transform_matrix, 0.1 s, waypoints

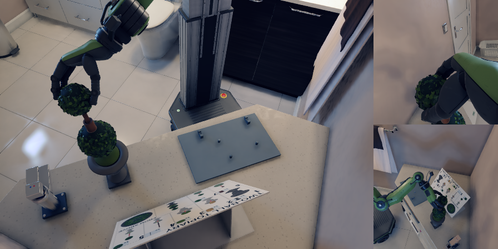R 518 -659 448, 62 -40 -67, -55 -84 0, 72, tips 16 4 124, 21 89 125, 4 91 125, -13 85 122. Base. Camera 976 -577 896, -52 23 -82, 39 92 1
matrix: 0.563 -0.545 0.621 0.518 -0.368 -0.838 -0.402 -0.659 0.740 -0.002 -0.673 0.448; gripper: 0.072; thumb: 0.016 0.004 0.124; index: 0.021 0.089 0.125; middle: 0.004 0.091 0.125; ring: -0.013 0.085 0.122
base: 0.000 0.000 0.000

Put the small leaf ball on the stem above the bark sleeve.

matrix: 0.564 -0.540 0.625 0.518 -0.364 -0.842 -0.399 -0.659 0.741 -0.002 -0.671 0.430; gripper: 0.057; thumb: 0.018 0.017 0.124; index: 0.021 0.083 0.125; middle: 0.005 0.086 0.125
base: 0.000 0.000 -0.001
